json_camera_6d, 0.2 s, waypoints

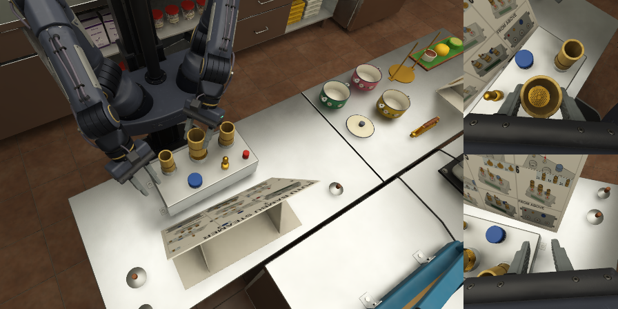R -222 84 771, 34 72 61, -63 66 -42, 34. L -108 -45 870, -29 81 51, -88 -44 20, 55. Base. Camera 918, 6 -51 -86
{"right": {"position": [-0.222, 0.084, 0.771], "rotation": [0.701, 0.241, -0.672, -0.627, 0.656, -0.420], "gripper": 0.034}, "left": {"position": [-0.108, -0.045, 0.870], "rotation": [-0.382, 0.386, -0.840, -0.877, -0.438, 0.198], "gripper": 0.055}, "base": [0.000, 0.000, 0.000]}

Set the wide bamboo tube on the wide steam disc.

{"right": {"position": [-0.222, 0.085, 0.771], "rotation": [0.701, 0.241, -0.671, -0.627, 0.656, -0.420], "gripper": 0.034}, "left": {"position": [-0.108, -0.042, 0.877], "rotation": [-0.378, 0.381, -0.844, -0.877, -0.440, 0.193], "gripper": 0.046}, "base": [0.000, 0.000, 0.000]}
